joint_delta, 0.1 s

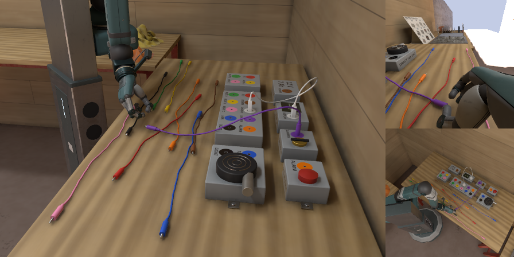R joints 108 44 139 -56 56, -46 -455 34, 34 -58 -74, -86 -51 0, 8, tips 18 31 106, 18 63 108, 6 44 75. Torso joints 681. Base. Camera -498 -1288 481, 53 71 -46, 80 -60 0

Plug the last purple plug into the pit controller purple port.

R492519461520499501t500500500i500500500m500500500 B500500500
